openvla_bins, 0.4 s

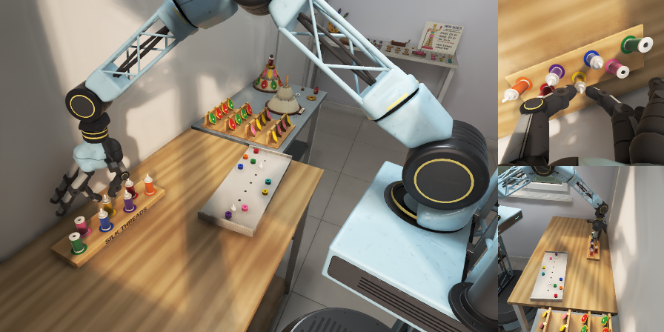R -408 76 906, -12 84 54, -76 27 -59, 16, tips 0 -21 176, 30 118 162, 0 18 178, -30 116 164. Camera 713, 6 -81 -58

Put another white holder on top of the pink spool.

130 116 119 128 128 128 27 128 128 128 128 130 126 128 128 128 128 131 126
